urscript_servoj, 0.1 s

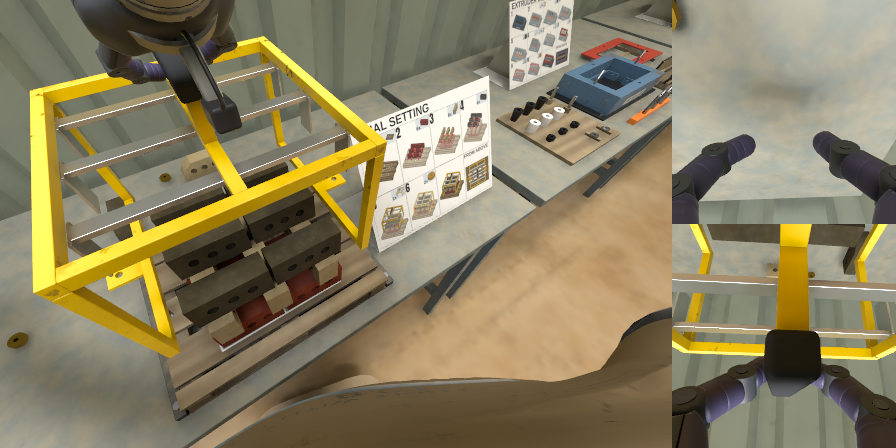R joints 151 -6 -100 101 -65 5 98, 417 41 476, 74 21 -64, -27 96 0, 15, tips 0 -15 145, 0 16 146. L joints 91 62 -124 55 -37 12 18, 477 642 92, 40 10 -91, -24 97 0, 41, tips 0 29 146, 0 -29 147. Torso joints 599. Base. Camera 88 -19 610, 57 -19 -80, -31 -95 0
servoj([2.6347, -0.0986, -1.7426, 1.7595, -1.1426, 0.0959, 1.7141]) # right
rq_move(225) # right
set_thumb([0.000, -0.015, 0.145]) # right
set_index([0.000, 0.016, 0.146]) # right
servoj([1.5933, 1.0906, -2.1668, 0.9601, -0.6453, 0.2152, 0.3147]) # left
rq_move(172) # left
set_thumb([0.000, 0.029, 0.146]) # left
set_index([0.000, -0.029, 0.147]) # left
set_torso([0.599])
set_base([0.000, 0.000, 0.0000])

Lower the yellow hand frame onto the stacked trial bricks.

servoj([2.5954, -0.1209, -1.7693, 1.8349, -1.1237, 0.0160, 1.7923]) # right
rq_move(255) # right
set_thumb([0.000, 0.012, 0.129]) # right
set_index([0.000, -0.024, 0.120]) # right
servoj([1.5925, 1.0913, -2.1666, 0.9612, -0.6443, 0.2145, 0.3149]) # left
rq_move(171) # left
set_base([0.000, 0.000, -0.0003])
